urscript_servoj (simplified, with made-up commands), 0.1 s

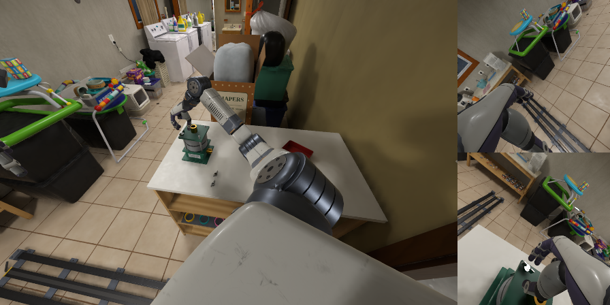R joints 34 45 4 86 56 -90 -21, 585 -460 227, 0 0 -100, 94 34 0, 35, tips 15 22 125, 24 72 125, 6 72 125, -10 40 66, -22 39 60. L joints 93 12 -67 83 55 -98 61, 625 -5 405, 0 0 -100, -100 0 0, 96, tips 15 12 123, 21 -106 124, 4 -106 125, -13 -107 122, -28 -104 102. Torso joints 788. Base. Head -58 46. Camera 92 -69 661, 37 -60 -72, -85 -52 0
right: servoj([0.5880, 0.7817, 0.0638, 1.5048, 0.9846, -1.5630, -0.3721])
right: rq_move(161)
right: set_thumb([0.015, 0.022, 0.125])
right: set_index([0.024, 0.072, 0.125])
right: set_middle([0.006, 0.072, 0.125])
right: set_ring([-0.010, 0.040, 0.066])
right: set_little([-0.022, 0.039, 0.060])
left: servoj([1.6235, 0.2176, -1.1777, 1.4432, 0.9602, -1.7073, 1.0656])
left: rq_move(0)
left: set_thumb([0.015, 0.012, 0.123])
left: set_index([0.021, -0.106, 0.124])
left: set_middle([0.004, -0.106, 0.125])
left: set_ring([-0.013, -0.107, 0.122])
left: set_little([-0.028, -0.104, 0.102])
set_torso([0.788])
set_base([0.000, 0.000, 0.0000])
set_head([-1.0200, 0.7975])

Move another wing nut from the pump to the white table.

right: servoj([0.6672, 0.7620, 0.0106, 1.4145, 0.9636, -1.5426, -0.4129])
right: rq_move(160)
right: set_middle([0.006, 0.073, 0.125])
right: set_little([-0.021, 0.039, 0.060])
left: servoj([1.6238, 0.2184, -1.1768, 1.4471, 0.9610, -1.7093, 1.0681])
set_base([0.000, 0.000, -0.0003])
